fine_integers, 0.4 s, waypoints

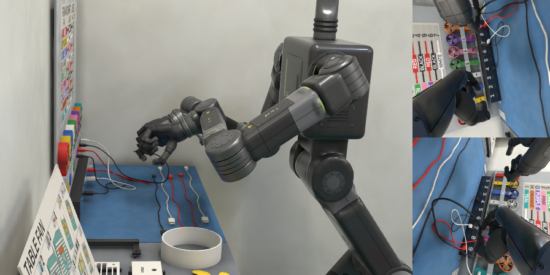R 479 -239 109, 69 -34 -64, 44 90 0, 5, tips 17 33 106, 19 60 108, 7 45 63, -10 44 56, -22 42 51. L 463 -8 140, 56 52 -65, -68 73 0, 14, tips 17 -26 107, 17 -67 107, 6 -44 74, -10 -41 66, -22 -39 60. Base. Camera 546 1599 601, -15 -96 -23, -99 14 6
47878,-23852,10900,5109,22218,-2414,466,1697,3290,10620,1877,6040,10777,673,4472,6287,-1015,4361,5596,-2206,4216,5075,46336,-835,14006,-8468,21442,3936,1443,1721,-2613,10667,1720,-6747,10748,630,-4365,7436,-961,-4050,6571,-2164,-3866,5970,0,0,0

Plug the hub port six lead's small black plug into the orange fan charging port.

52393,-19655,9973,1501,22648,-657,0,2002,5482,9315,2230,4025,9364,670,4469,6296,-1024,4366,5601,-2227,4207,5093,45406,2568,13927,-9707,21020,4524,1452,1745,-2541,10643,1699,-6723,10744,629,-4372,7453,-963,-4062,6573,-2149,-3864,5973,3,2,0
